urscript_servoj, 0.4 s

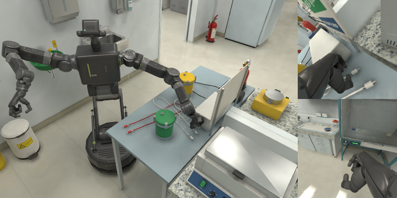R joints 2 114 7 122 -110 57 -67, 467 -398 301, 43 30 -85, 57 -82 0, 14, tips 17 26 106, 17 68 108, 6 43 74, -10 40 66, -21 39 59. L joints 64 60 -63 62 47 -94 109, 478 613 45, 7 -9 -99, 34 -93 11, 11, tips 17 -28 107, 17 -66 107, 6 -43 74, -10 -40 66, -21 -39 59. Torso joints 278. Base. Camera 1398 143 1126, -76 12 -64, 16 99 0
servoj([0.0351, 1.9850, 0.1224, 2.1246, -1.9210, 1.0035, -1.1609]) # right
rq_move(217) # right
set_thumb([0.017, 0.026, 0.106]) # right
set_index([0.017, 0.068, 0.108]) # right
set_middle([0.006, 0.043, 0.074]) # right
set_ring([-0.010, 0.040, 0.066]) # right
set_little([-0.021, 0.039, 0.059]) # right
servoj([1.1222, 1.0527, -1.0924, 1.0737, 0.8216, -1.6347, 1.9093]) # left
rq_move(225) # left
set_thumb([0.017, -0.028, 0.107]) # left
set_index([0.017, -0.066, 0.107]) # left
set_middle([0.006, -0.043, 0.074]) # left
set_ring([-0.010, -0.040, 0.066]) # left
set_little([-0.021, -0.039, 0.059]) # left
set_torso([0.278])
set_base([0.000, 0.000, 0.0000])

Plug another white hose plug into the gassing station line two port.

servoj([0.0341, 1.9854, 0.1229, 2.1245, -1.9211, 1.0034, -1.1606]) # right
rq_move(216) # right
set_middle([0.006, 0.044, 0.074]) # right
servoj([1.1170, 1.0432, -1.0920, 1.0577, 0.8191, -1.6239, 1.9097]) # left
rq_move(224) # left
set_thumb([0.017, -0.028, 0.106]) # left
set_index([0.018, -0.065, 0.107]) # left
set_middle([0.006, -0.044, 0.074]) # left
set_little([-0.022, -0.039, 0.060]) # left
set_base([0.000, 0.000, 0.0001])
